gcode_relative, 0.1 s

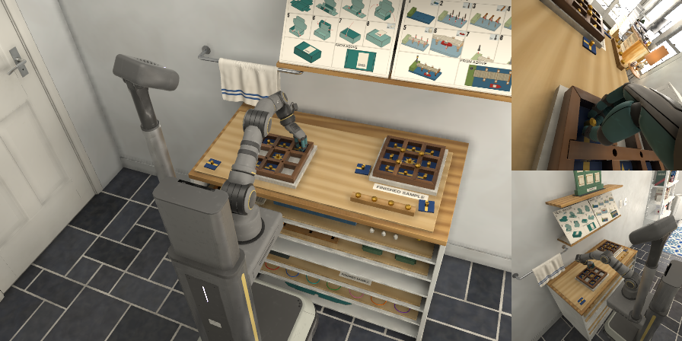R 535 -26 48, -1 -2 -100, -46 -89 2, 11, tips 12 26 104, 17 51 105, 3 48 105. Base. Camera -837 -626 1341, 63 38 -68, 43 -90 -11

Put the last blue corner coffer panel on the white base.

G91 G1 X-0.5 Y-2.1 Z9.2 A0.0 B0.0 C0.0 S12.0
M100 (thumb) -0.1 1.6 -0.1
M100 (middle) 0.0 3.6 0.0
